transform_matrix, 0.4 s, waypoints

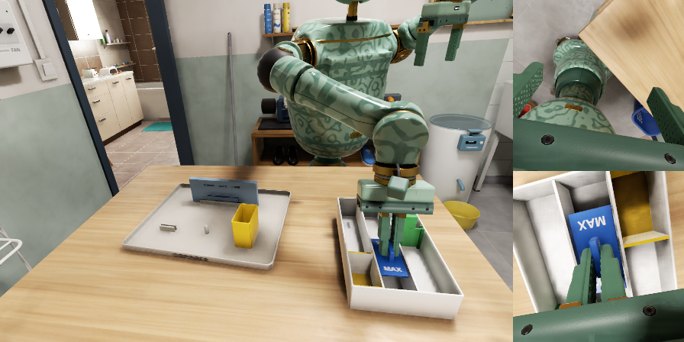R 637 -399 65, 22 -16 -96, -59 -81 0, 7. L 410 -26 334, 0 0 -100, 0 -100 0, 110. Base. Camera 877 -757 424, -81 37 -45, 45 89 -7
right matrix: 0.775 -0.593 0.219 0.637 -0.572 -0.805 -0.156 -0.399 0.269 -0.005 -0.963 0.065; gripper: 0.007
left matrix: 1.000 0.001 0.000 0.410 0.001 -1.000 0.000 -0.026 0.000 0.000 -1.000 0.334; gripper: 0.110
base: 0.000 0.000 0.000

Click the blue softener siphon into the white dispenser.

right matrix: 0.777 -0.593 0.212 0.637 -0.574 -0.805 -0.151 -0.400 0.260 -0.004 -0.966 0.053; gripper: 0.000
left matrix: 1.000 0.001 0.000 0.411 0.001 -1.000 0.000 -0.027 0.000 0.000 -1.000 0.333
